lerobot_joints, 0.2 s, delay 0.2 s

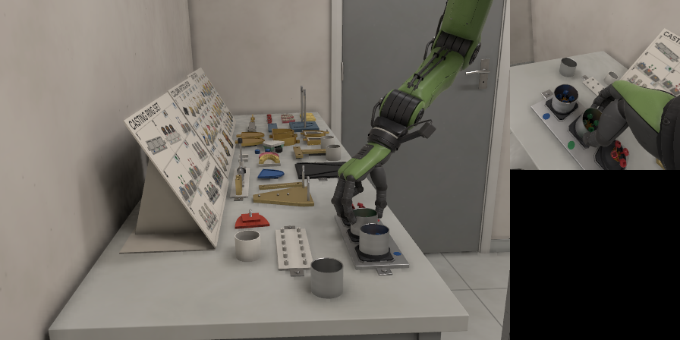R joints -36 25 111 -40 46, 288 -285 56, 5 12 -99, 93 -38 0, 46, tips 15 14 124, 24 75 125, 6 76 125, -10 42 56. Torso joints 928. Base. Camera 985 229 406, -61 -74 -28, -76 65 -4
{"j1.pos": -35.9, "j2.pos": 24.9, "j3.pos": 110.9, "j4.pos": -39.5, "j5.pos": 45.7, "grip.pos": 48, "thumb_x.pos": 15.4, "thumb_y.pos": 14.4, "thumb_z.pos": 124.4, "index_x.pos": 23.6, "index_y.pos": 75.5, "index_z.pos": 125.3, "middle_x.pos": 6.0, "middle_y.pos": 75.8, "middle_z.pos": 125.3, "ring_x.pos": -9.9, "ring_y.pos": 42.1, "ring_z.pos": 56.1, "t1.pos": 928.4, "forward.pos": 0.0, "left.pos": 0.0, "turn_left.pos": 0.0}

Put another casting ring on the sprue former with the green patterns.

{"j1.pos": -35.7, "j2.pos": 24.8, "j3.pos": 111.0, "j4.pos": -40.0, "j5.pos": 45.6, "grip.pos": 52, "thumb_x.pos": 15.6, "thumb_y.pos": 11.5, "thumb_z.pos": 124.5, "index_x.pos": 23.8, "index_y.pos": 78.4, "index_z.pos": 125.5, "middle_x.pos": 6.0, "middle_y.pos": 78.6, "middle_z.pos": 125.6, "ring_x.pos": -9.9, "ring_y.pos": 41.6, "ring_z.pos": 55.5, "t1.pos": 928.4, "forward.pos": 0.0, "left.pos": 0.0, "turn_left.pos": 0.0}
